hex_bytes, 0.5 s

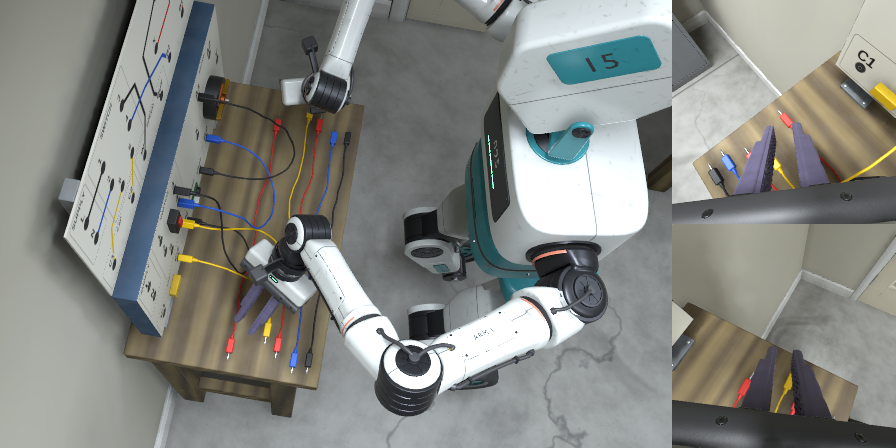R 33 1364 814, -14 83 54, 98 5 18, 20. L -61 1367 315, -39 84 -38, -75 -5 66, 23. Camera 1464, 7 93 35, 100 -7 0

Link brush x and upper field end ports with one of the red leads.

52F5C391E588822AACD8782983DAECAD08594ABD27
